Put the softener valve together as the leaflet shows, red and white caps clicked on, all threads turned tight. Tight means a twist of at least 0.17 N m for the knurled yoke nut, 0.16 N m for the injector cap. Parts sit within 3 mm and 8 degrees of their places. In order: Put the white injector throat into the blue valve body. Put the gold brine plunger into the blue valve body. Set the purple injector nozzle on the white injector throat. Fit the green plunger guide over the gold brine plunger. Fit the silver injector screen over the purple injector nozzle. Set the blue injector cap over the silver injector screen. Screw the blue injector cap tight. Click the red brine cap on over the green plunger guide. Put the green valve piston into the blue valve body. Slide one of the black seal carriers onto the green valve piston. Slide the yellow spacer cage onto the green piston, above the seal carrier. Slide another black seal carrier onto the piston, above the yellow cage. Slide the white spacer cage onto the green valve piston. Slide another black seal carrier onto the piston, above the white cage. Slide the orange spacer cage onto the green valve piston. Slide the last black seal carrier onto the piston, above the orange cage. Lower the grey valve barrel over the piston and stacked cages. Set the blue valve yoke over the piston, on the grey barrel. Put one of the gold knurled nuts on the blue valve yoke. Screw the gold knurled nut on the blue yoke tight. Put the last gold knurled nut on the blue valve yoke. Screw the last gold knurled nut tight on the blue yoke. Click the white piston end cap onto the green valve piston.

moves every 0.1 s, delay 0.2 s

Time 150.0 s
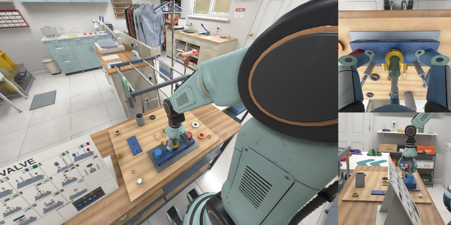C544 R508633330501600498400501497054t500465636i531517636m469517637e535513274

R497469529t500501498i499500498m501500498
R496491543500500500500t500503499i495497499m504498499
R495512550t500506498i491495497m508495497
R495522552t500499500i501501500m499501500
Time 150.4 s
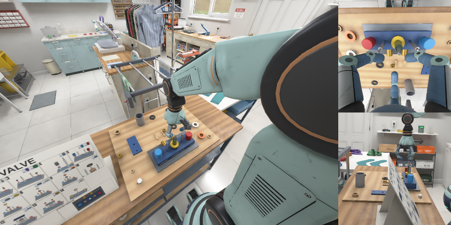C544 R507617338501600498400501497049t500467635i528516635m472516635e538511268

R495524552
R495524552501500501500
R495524552
R495524552
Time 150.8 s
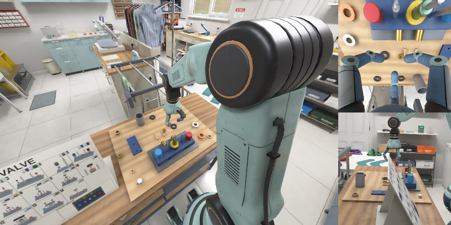C544 R505625360501600498400501497048t500467634i527516634m473516634e530517288

R495524551502500500500m499500500
R495524551
R495524552
R495524552501500501500
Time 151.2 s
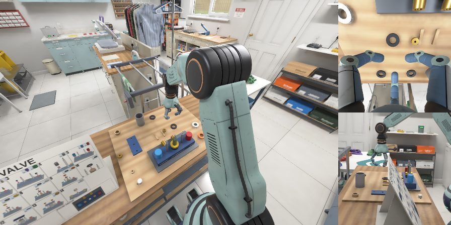C544 R503635382501600498400501497050t500467634i529517634m471517635e525529308

R496524551
R496523548502500501500
R496521543
R497517531
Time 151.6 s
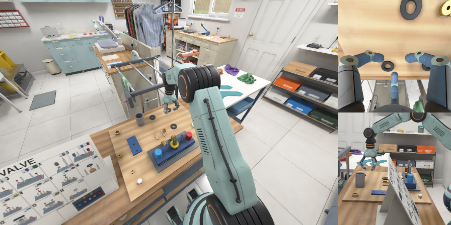C544 R502645404500600498400500496051t500467634i529517634m471517635e523546326

R498514519
R499508509
hold
hold
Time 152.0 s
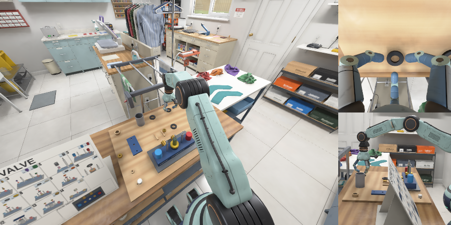C544 R501652416500600500400500496051t500467634i529517634m471517635e522561336

hold
R498508500
R498515500
R499516500
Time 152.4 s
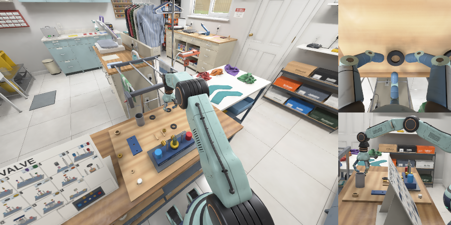C544 R500652417500600500400500496051t500467634i529517634m471517635e522562336

R500513500
R500507500
R500503500
hold
